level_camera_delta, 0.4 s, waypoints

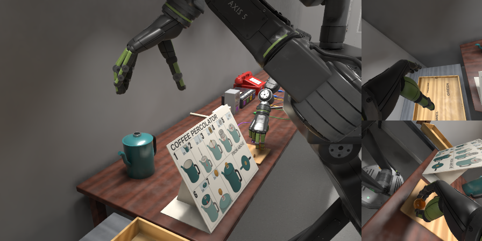R 343 621 1178, 0 100 0, -46 0 -89, 27, tips 14 24 124, 24 65 126, 6 66 125, -10 41 61, -21 40 55. L -63 157 570, 0 100 0, 100 0 -6, 96, tips 15 12 123, 21 -106 124, 4 -106 125, -13 -107 122, -28 -104 102. Base. Camera 1441, -1 38 92, 100 3 0

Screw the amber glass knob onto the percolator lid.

R501475500500500500485t503516496i498492498m500494498r500501496l500501497 L500500500 B500500500
